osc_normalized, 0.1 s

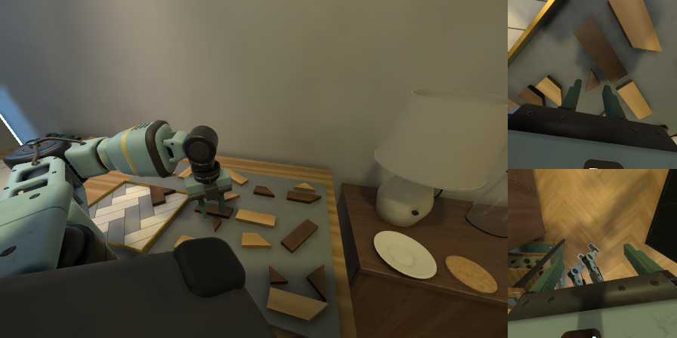R 286 -401 148, 1 -1 -100, -57 -82 0, 110. L 297 454 67, 0 0 -100, 98 -20 0, 39. Base. Head 55 32. Camera 174 73 448, 49 70 -53, 82 -57 0

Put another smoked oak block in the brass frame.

[0.000, 0.000, 0.000, 0.000, 0.000, 0.000, -1.00, 0.007, -0.009, -0.006, 0.000, 0.000, 0.000, 0.29, 0.000, 0.000, 0.000, 0.000, 0.000]
